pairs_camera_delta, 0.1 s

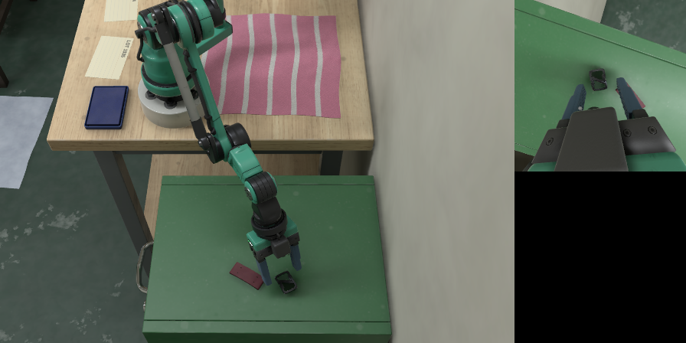R 41 167 993, 20 80 57, -89 39 -24, 47. Camera 959, -2 -56 -83

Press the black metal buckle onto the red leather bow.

position x=+1 y=+3 z=+1
